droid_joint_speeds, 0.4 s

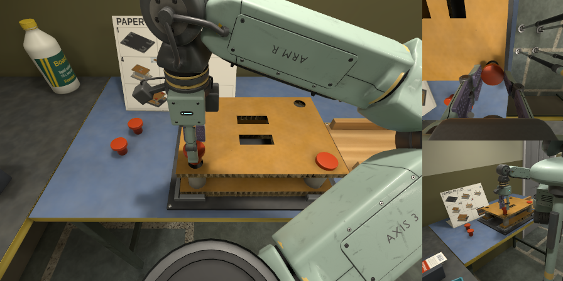R joints 65 108 -53 131 -52 103 -14, 503 35 176, 0 0 -100, -100 1 0, 43. Torso joints 619. Base. Head 0 49. Camera 234 0 496, 66 0 -75, 0 -100 0

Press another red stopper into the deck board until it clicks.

[0.01, -0.02, -0.02, 0.02, -0.02, -0.01, 0.00, 0.72, 0.000, 0.000, 0.000, 0.000, 0.00, 0.00]
